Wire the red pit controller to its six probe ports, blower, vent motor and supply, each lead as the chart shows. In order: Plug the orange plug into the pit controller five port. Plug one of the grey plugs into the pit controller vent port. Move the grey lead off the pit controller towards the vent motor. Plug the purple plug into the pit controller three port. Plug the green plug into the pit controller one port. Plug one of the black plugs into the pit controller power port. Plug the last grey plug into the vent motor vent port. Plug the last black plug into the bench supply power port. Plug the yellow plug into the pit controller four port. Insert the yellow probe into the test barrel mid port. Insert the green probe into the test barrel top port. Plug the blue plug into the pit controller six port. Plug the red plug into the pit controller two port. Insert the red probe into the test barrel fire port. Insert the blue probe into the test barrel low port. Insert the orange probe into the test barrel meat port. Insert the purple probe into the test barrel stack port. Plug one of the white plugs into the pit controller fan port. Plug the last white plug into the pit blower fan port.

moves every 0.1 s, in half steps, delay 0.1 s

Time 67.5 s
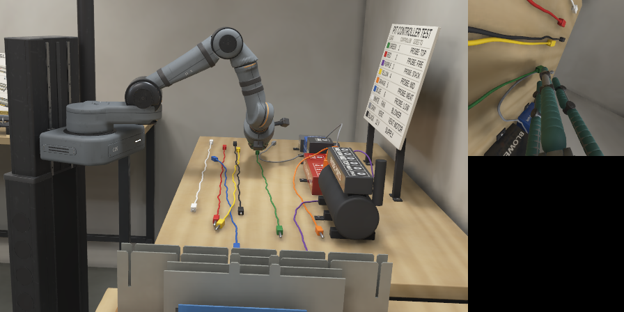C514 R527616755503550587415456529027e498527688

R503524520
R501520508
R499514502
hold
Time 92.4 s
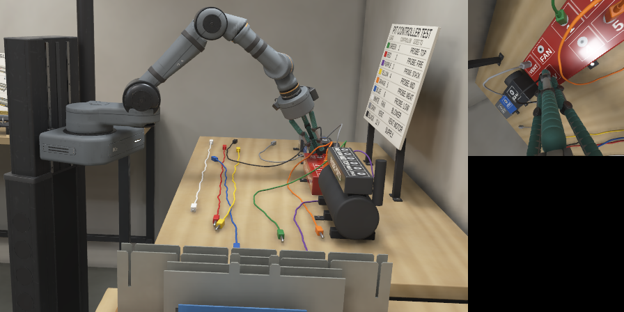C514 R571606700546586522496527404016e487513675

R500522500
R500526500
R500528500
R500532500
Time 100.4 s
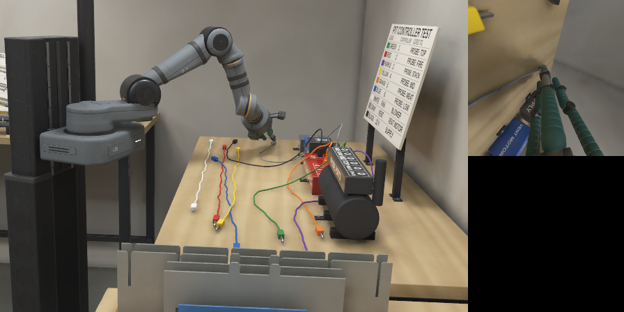C514 R539616791532551580429457556027e489527719

R518512539
R520520540503498500500
R514524528
R507522510
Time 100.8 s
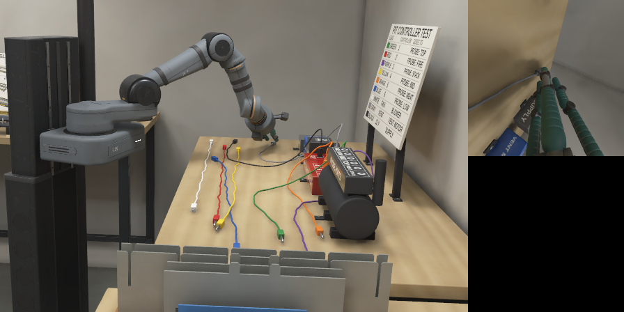C514 R542619799531550581428456554027e490533723

R502514501
R500506500
R500504500
hold
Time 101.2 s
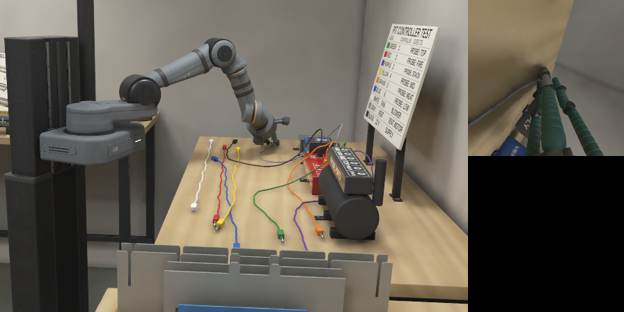C514 R543622800531549581428456554027e492536724

hold
R500500500498500499472
hold
hold
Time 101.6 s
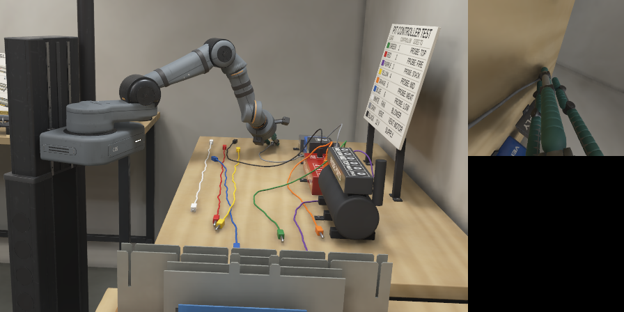C514 R543622800532550581428457554024e491536724

hold
hold
hold
hold
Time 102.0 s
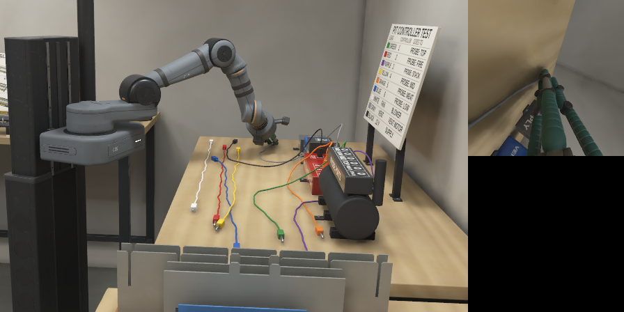C514 R543622800532550581428457555017e491536724

hold
hold
hold
R504480495
R507460490497498500500
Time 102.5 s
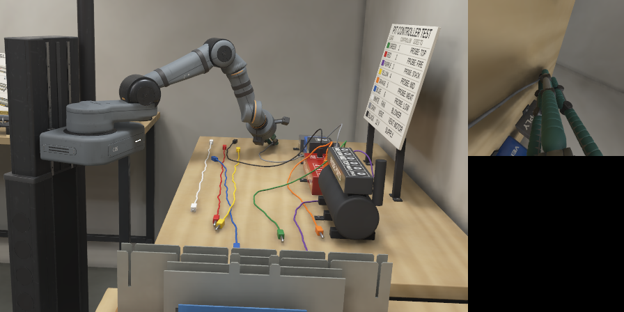C514 R543622800532550581428457555016e491536724

R516448489491492496500
R527448490484486491500
R533458492480482487500
R532468491476480485500
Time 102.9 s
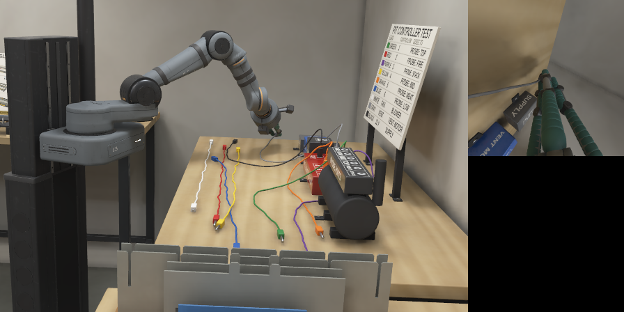C514 R547612798529554579424463553016e490529720

R526474492478478483500
R522480491478478483500
R521486488476480482500
R520488487474480481500
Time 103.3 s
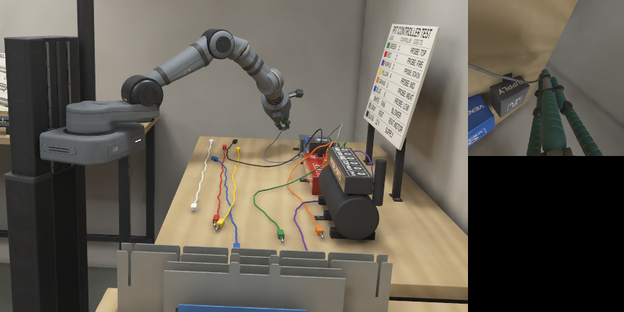C514 R553606796524564573412482544016e491529718

R516488485476480482500
R515490484476480482500
R516492479474480481500
R514492478474480481500
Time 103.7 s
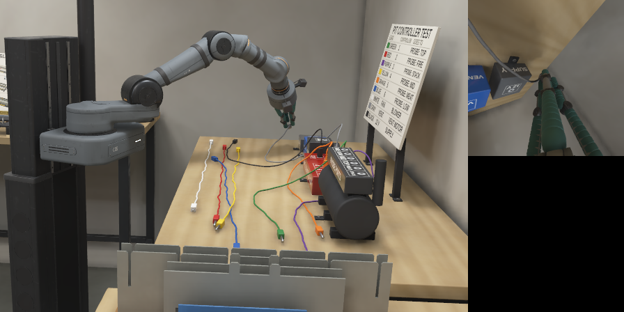C514 R557603793523573564405502531016e491530719

R512492477476480482500
R511492476476480482500
R508492473474480481500
R505494474473480482500
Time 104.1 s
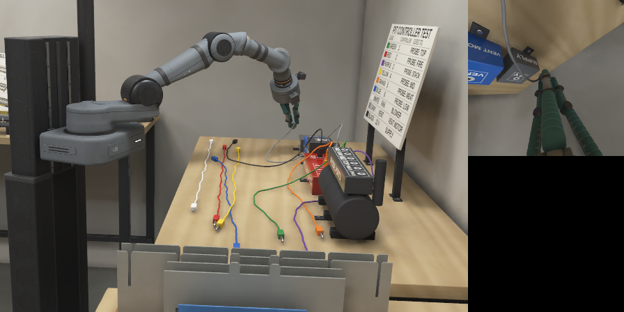C514 R560601788525581554403521514016e491531720

R504494471472480484500
R506494469474482485500
R505492466474482485500
R504494465472482484500
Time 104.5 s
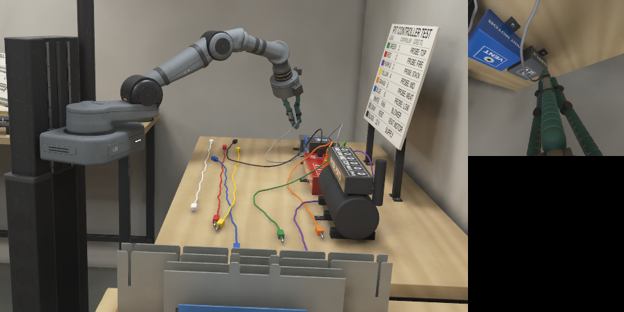C514 R562600782529587541406534493016e489530722

R501492466471482486500
R501492466470482487500
R504492465470482487500
R502492467471482488500
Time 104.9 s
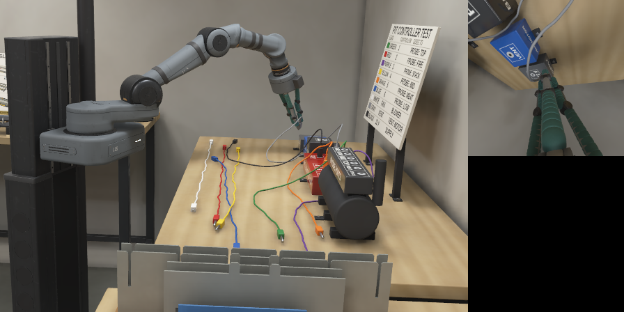C514 R562598774534590526413541472016e487528723

R501490468470482490500
R503488470470480490500
R504490471471480488500
R506490472471482488500
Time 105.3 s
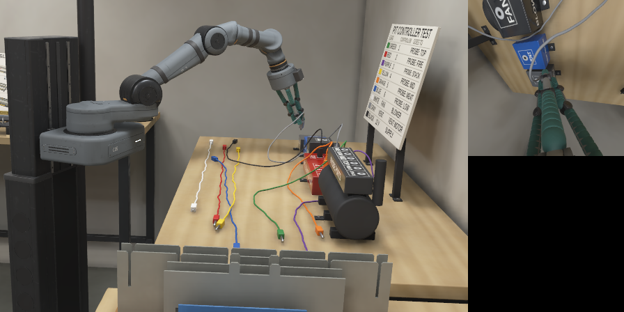C514 R563596767540591512423540450016e485526725

R508486476471480488500
R513486480471480488500
R519486482472480487500
R526484485474480488500
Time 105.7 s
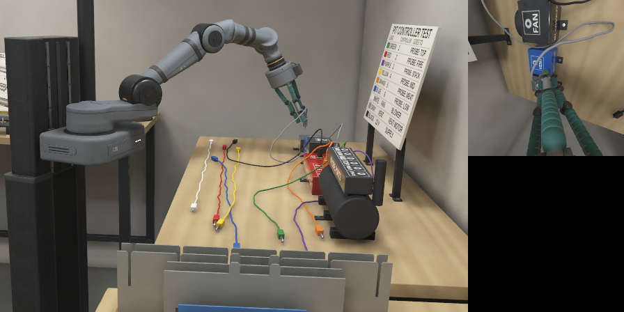C514 R565593761547588499436534431016e482525727

R536490492483486492500
R547500500492494494500
R548510503
R535520506498500499500
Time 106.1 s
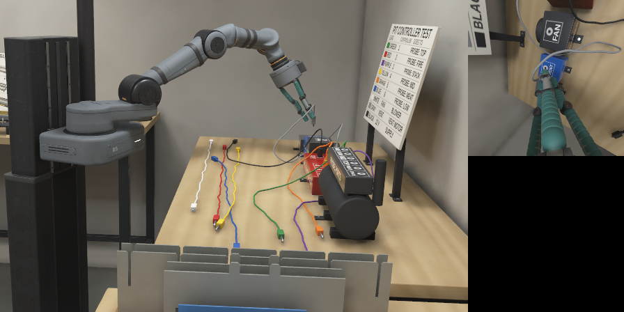C514 R573591759554584493446528421016e485532730

R522526507e524594521
R514524505e512562511
R506518502e503522502
R503508500
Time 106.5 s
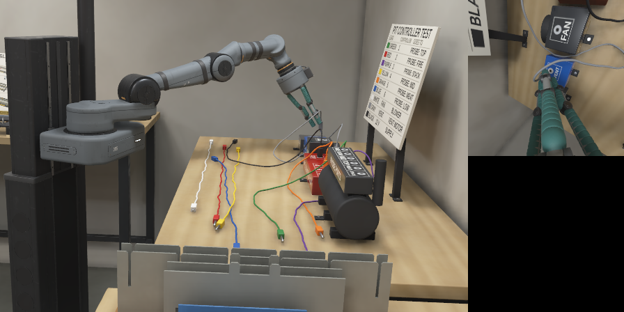C514 R578596761554584492446527420016e491549734

R503500500
hold
hold
R499506502500498500500
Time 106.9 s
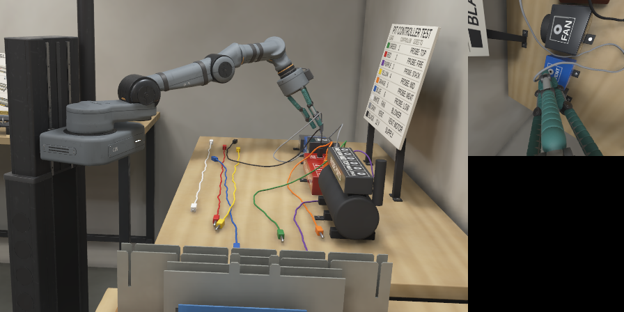C514 R579597760554584493446528420016e491549734

R500510503e501494498
R500508503e501490498
R499502502500500500500e501496498
hold
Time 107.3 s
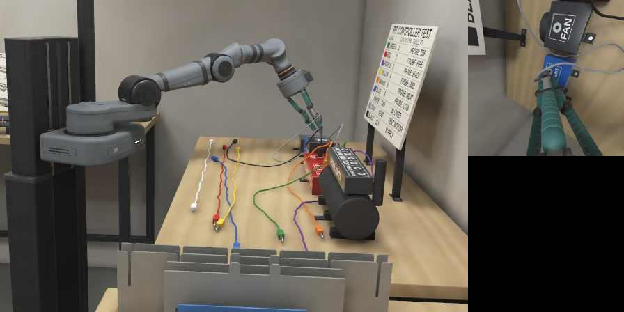C514 R579599761554584493447527420016e491549733

hold
R500500500
hold
R498500499
hold
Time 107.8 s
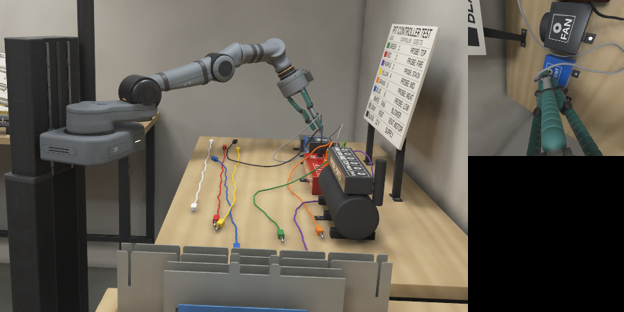C514 R579599761554584493447527420016e491548733

hold
R501498498500500500500
hold
hold
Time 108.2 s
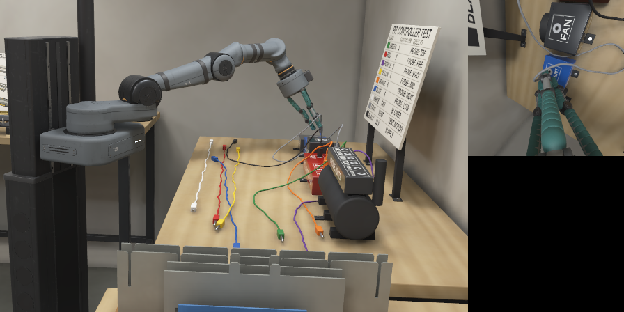C514 R579599760554584493447527420016e491548733

Re501512508
R502500501
R502500501498502499500e498514506
Re499510504
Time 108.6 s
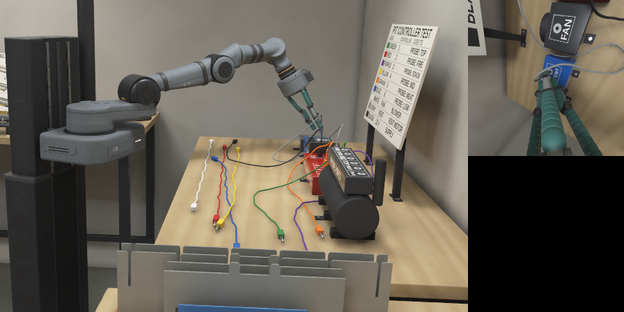C514 R579599761554584492447527420016e491550734

R500500500500500500500
hold
hold
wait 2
Re496512505
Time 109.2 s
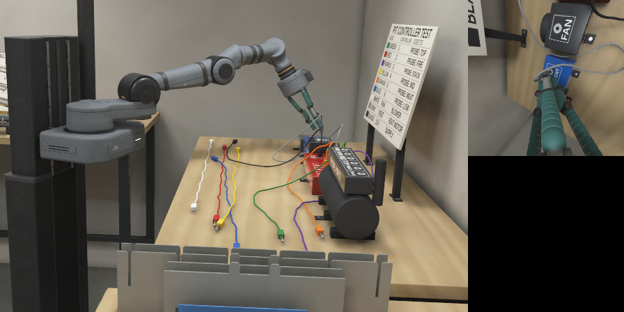C514 R579599761554584492447527420016e492551734

R498502499
hold
hold
hold
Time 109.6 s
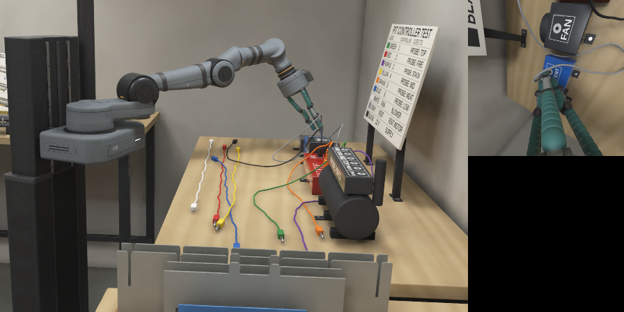C514 R579599761554584492447527420016e491553735

hold
hold
R502502501e500476497
R502504501e500460490
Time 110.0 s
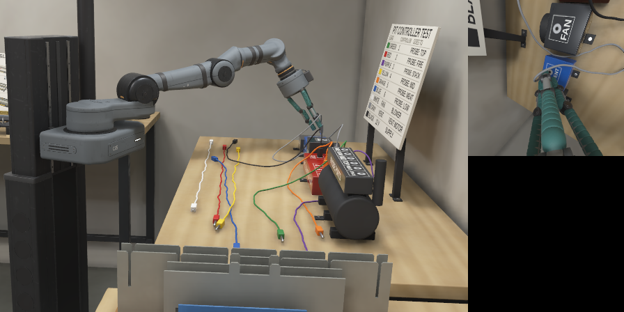C514 R579599761554584492446527420016e491553735

R502506501e503480492
R502508501e506504499
R500510503e502506504
R500510503e496498509
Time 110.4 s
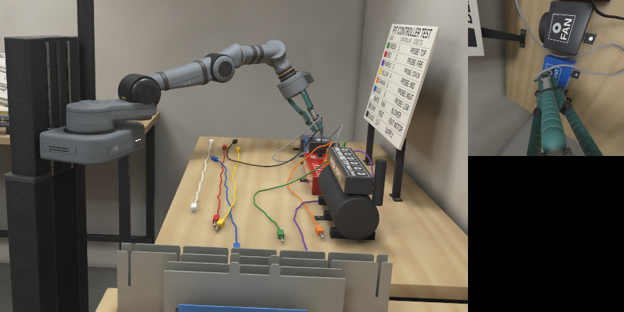C514 R579601761554584492446527420016e491549734

R500508500e496492509
R500510500e495492506
R500512500e496494505
R501510498e498496503
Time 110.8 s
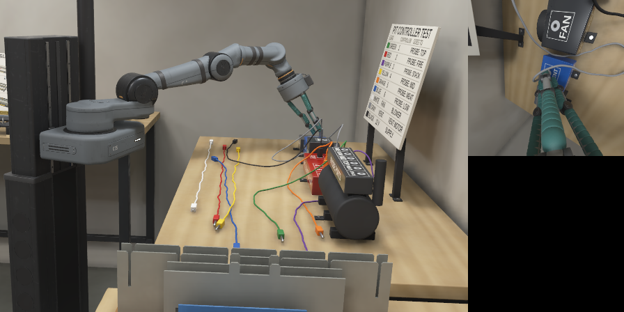C514 R579603761554584492446527420016e490548735

R501512498e502496501
R500514500
R500516500
R500520500
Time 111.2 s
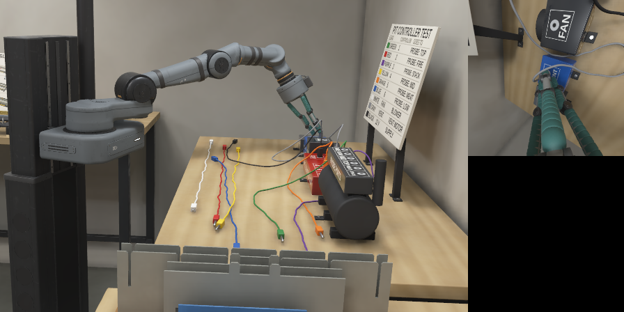C514 R579604761555583492447528420016e489546736

R500524500
R500524500
R498524499
R498530499
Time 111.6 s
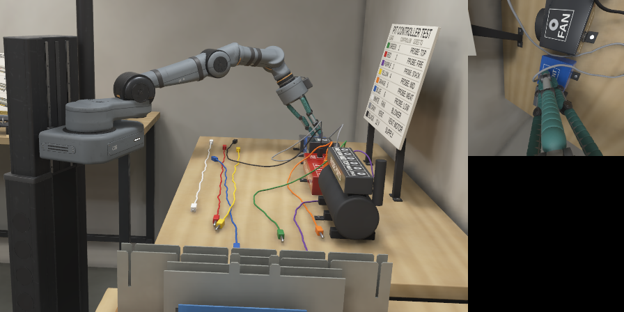C514 R579605761556583492447528420016e488546736

R498534499
R497538500
R497542500
R506506502500500500500
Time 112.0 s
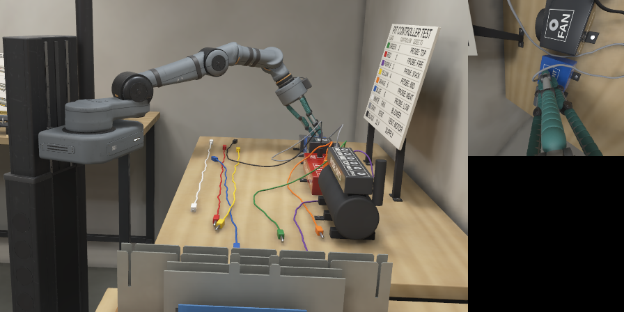C514 R579605761557582492448529420016e487545736

hold
hold
hold
R503506502
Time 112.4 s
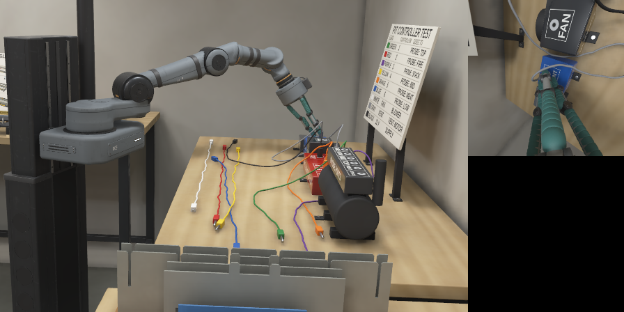C514 R579605761557582492447529420016e487544736

hold
R502502501
hold
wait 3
R500500500
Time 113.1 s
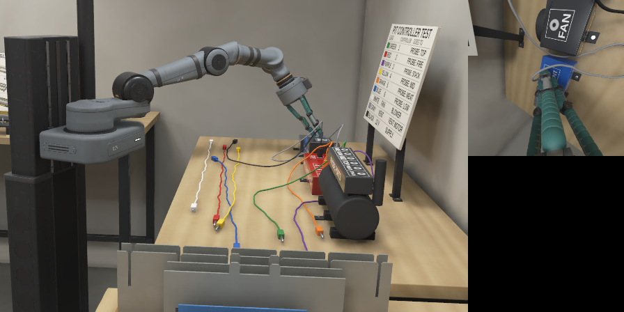C514 R579605761557582492447529420016e487544736

hold
hold
hold
R500500500500500500511
hold
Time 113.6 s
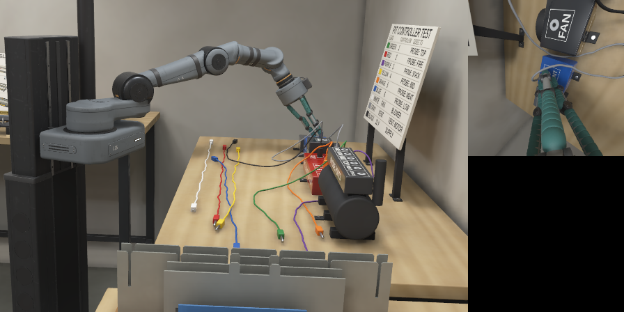C514 R579605761557582492448529420016e486544736

hold
hold
R497496500
R488482503
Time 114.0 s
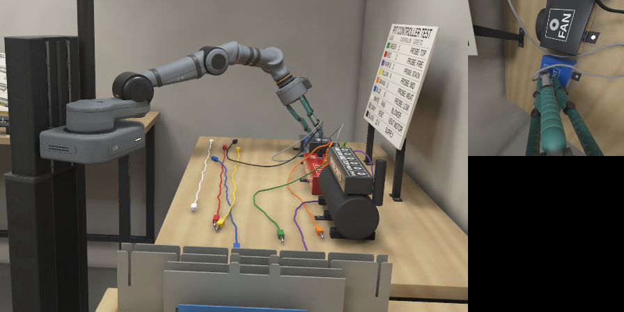C514 R579605761557582492448529420027e486543736

R472464507
R457446508
R445436506502502504500
R434434511507508508500
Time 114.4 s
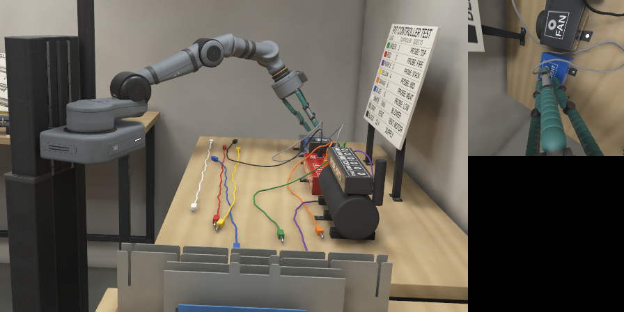C514 R574597762557581493448530420027e481535737

R432442511514516511500
R439456512519520514500
R448470513522522517500
R459482512524524518500
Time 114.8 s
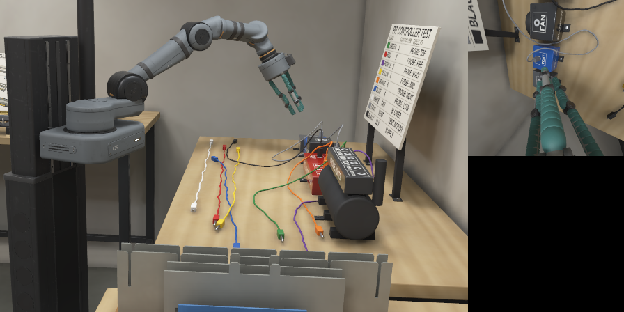C514 R558584765550587497436534431027e472522736

R462488511524524518500
R460492513524524518500
R459494514525524516500
R460496513525522516500
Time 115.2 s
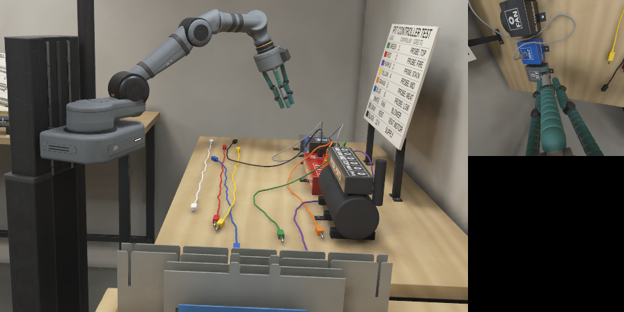C514 R551581767539592504422535448027e471521734

R459500514524522518500
R461504516522524517500
R460508517522522517500
R460508517524522515500
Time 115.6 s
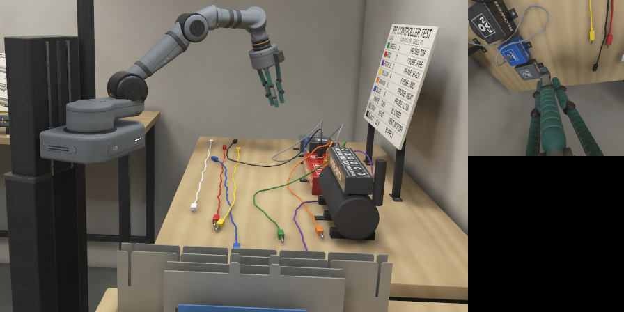C514 R542581770529595515411532469027e469517731

R461510516524524515500
R461512516525524516500
R461516516525522516500
R462518517524522515500e475496494
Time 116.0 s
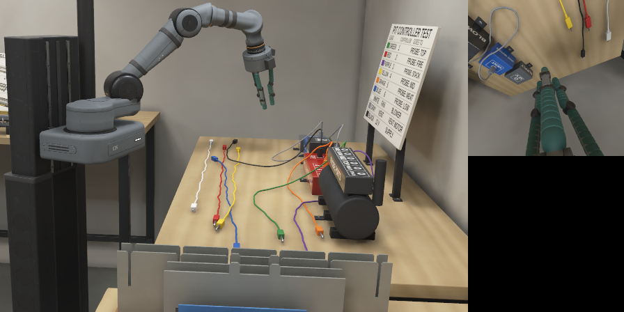C514 R533583774521594528403525491027e463513729

R462518517524522515500
R462520517524522515500
R465520516524522515500
R466522515524522515500
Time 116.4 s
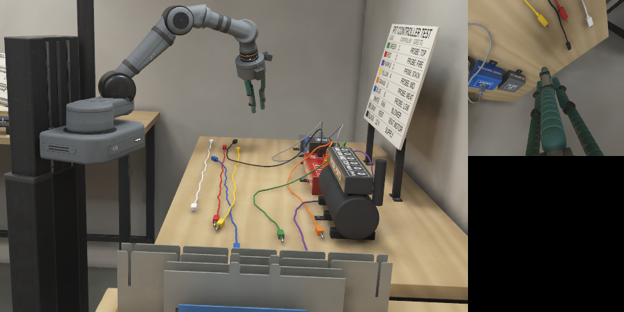C514 R525587777516589542402513512027e457512726

R468522516524522515500
R469522514524522515500e486490489
R469522514524522515500e491486488
R472522514524522515500e496488489
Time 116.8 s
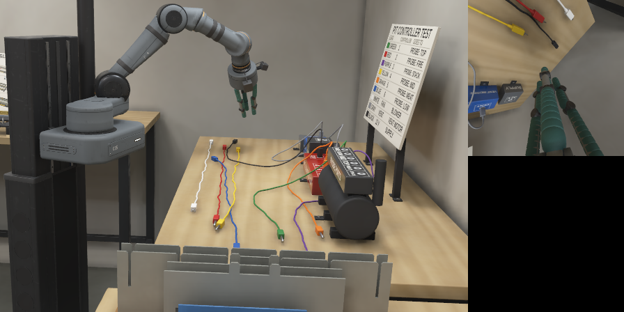C514 R517592781515582555405497530027e453510724

R472524514524522515500e499496492
R473524512524522515500e499498492
R475526514525524516500e505502494
R474530515525524516500e510506497
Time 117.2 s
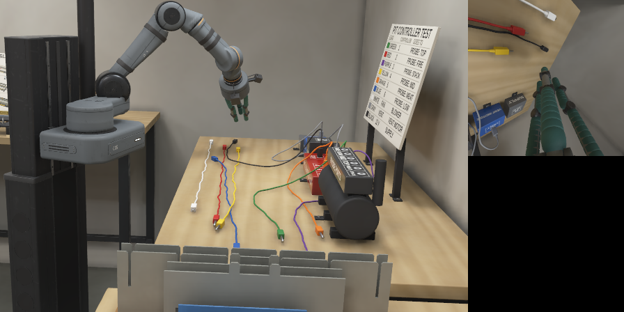C514 R511597784516573566413479544027e452509722

R472540517522520514500e515518504
R471552518516514509500e520524510
R478556516508508506500e528526513
R489550512e528526513
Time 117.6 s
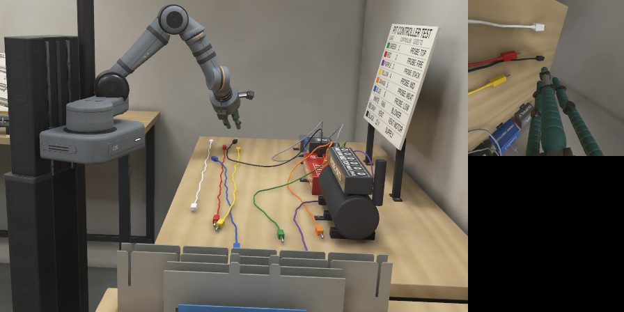C514 R505607787520564575423463552027e456512723

R495540506e523520510
R496526505e520516507
R499516502e508508503
hold
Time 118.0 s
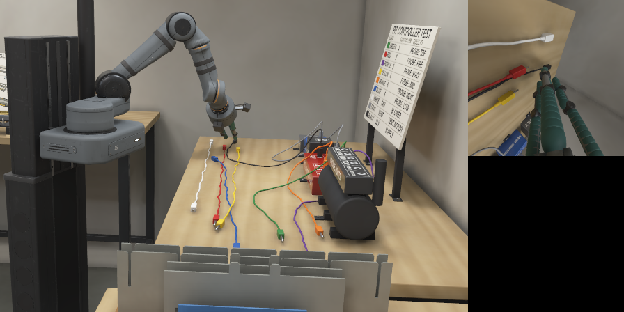C514 R503616789520563575424461553027e461517725

hold
hold
hold
R503500512
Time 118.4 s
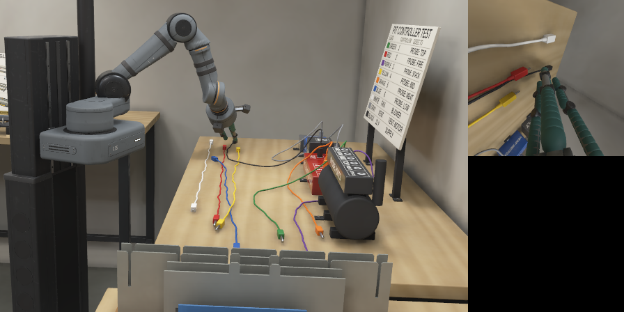C514 R503616789520563575424461553027e461518725

R506500525
R511502536500502500500
R513504542
R512512544501502498500
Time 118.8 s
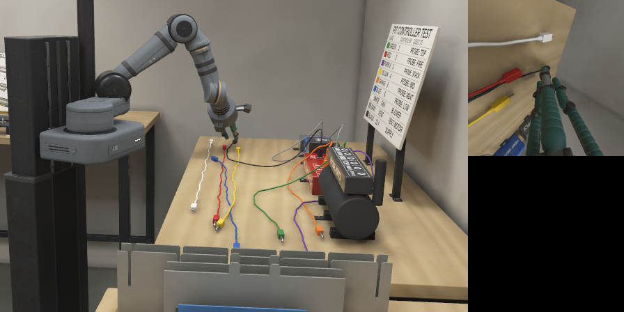C514 R504617794520563575424461553027e461519728

R513518540501504498500
R508522526
R503520510
R502512501
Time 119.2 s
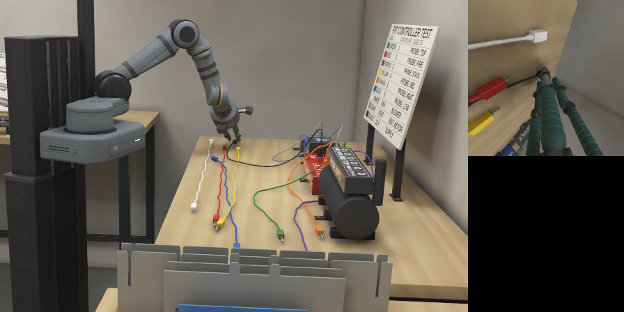C514 R506620802521563575425461554027e462523734

R501506498
R500502500
hold
R500502500500500500472
hold
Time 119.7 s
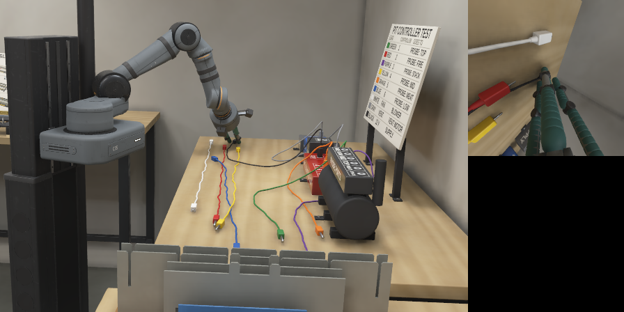C514 R506622802522563575425461554027e463525735

hold
hold
hold
hold
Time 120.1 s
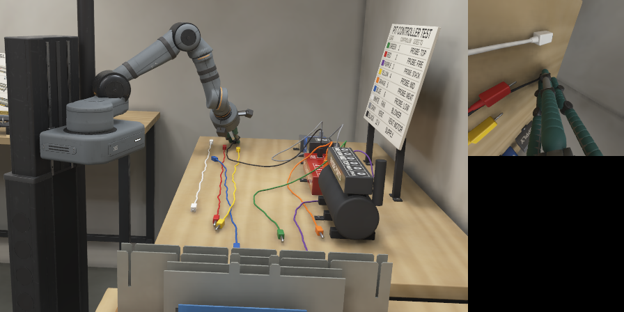C514 R507622802522563575425461554017e463525735

hold
hold
hold
hold
